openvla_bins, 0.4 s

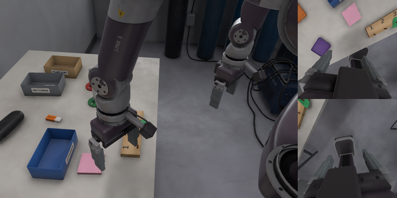R 242 -8 759, -4 77 64, 69 -44 57, 94. L -79 130 573, -4 77 64, 70 -44 57, 94. Base. Camera 1465, 4 -77 -64

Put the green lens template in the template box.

128 128 128 128 128 128 255 128 128 128 128 128 128 255 164 70 171
